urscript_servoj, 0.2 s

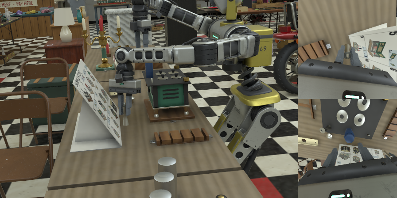R joints 115 10 -90 74 -67 101 44, 448 -5 309, 0 -1 -100, -38 93 -1, 64. L joints 95 45 -97 74 -96 87 -90, 554 328 130, 9 16 -98, 87 -50 0, 18. Torso joints 355. Base. Camera 575 1597 596, -9 -94 -32, -99 11 -6
servoj([2.0115, 0.1752, -1.5677, 1.2959, -1.1745, 1.7645, 0.7715]) # right
rq_move(107) # right
servoj([1.6594, 0.7826, -1.6997, 1.3000, -1.6801, 1.5234, -1.5712]) # left
rq_move(212) # left
set_torso([0.355])
set_base([0.000, 0.000, 0.0000])

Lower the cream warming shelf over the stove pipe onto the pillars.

servoj([1.9160, 0.1584, -1.5966, 1.1718, -1.2638, 1.7375, 0.4277]) # right
rq_move(82) # right
servoj([1.7060, 0.7512, -1.6832, 1.4600, -1.6496, 1.5993, -1.3895]) # left
rq_move(254) # left
set_base([0.000, 0.000, 0.0002])
